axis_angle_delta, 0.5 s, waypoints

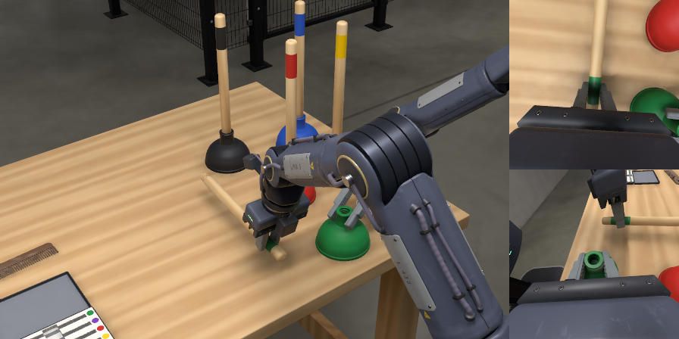R 505 -49 67, 0 84 -54, 100 0 0, 31. L 582 78 46, 32 -8 -95, -24 -97 0, 21. Camera -97 790 869, 59 -59 -56, -72 -69 -3

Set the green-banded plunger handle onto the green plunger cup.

right position: 0.0 0.0 -0.1; rotation: -0.45 -0.78 -0.43 0.8; gripper: 3.0
left position: 2.8 -0.1 10.0; rotation: -0.23 -0.97 0.00 13.8; gripper: 2.0
